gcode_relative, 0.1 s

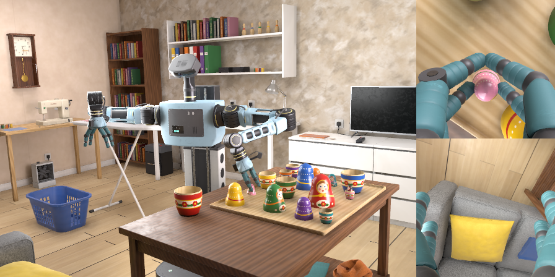R 391 -338 995, 0 0 -100, 0 100 0, 112, tips 19 -66 131, 19 66 131, -19 66 131, -19 -66 131. L 311 415 825, -13 39 -91, 95 32 0, 0, tips 19 6 131, 19 -7 131, -19 -19 131, -19 21 131. Base. Camera 2001 909 1339, -91 -38 -17, -38 92 -3

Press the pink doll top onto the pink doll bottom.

T2 G91 G1 X-3.2 Y11.1 Z16.4 A0.0 B0.0 C-0.5 S0.0
